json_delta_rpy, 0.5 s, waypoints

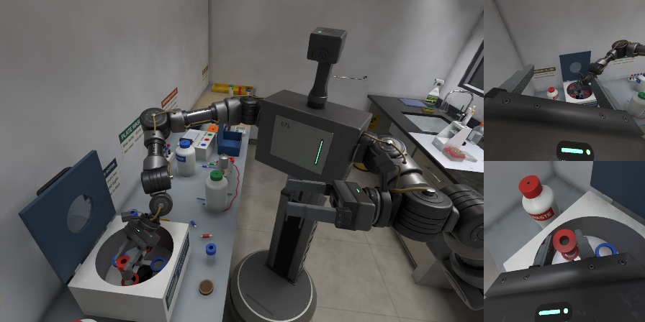R 705 -268 226, 77 -2 -64, -2 -100 0, 41. L 548 157 644, 41 -91 -7, -87 -37 -32, 110. Base. Camera 890 264 940, -69 -46 -56, -59 80 7

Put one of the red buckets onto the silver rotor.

{"right": {"position": {"x": 0.5, "y": 1.4, "z": -23.4}, "grip": 0.01}, "left": {"position": {"x": 0.3, "y": 0.4, "z": -0.2}}}
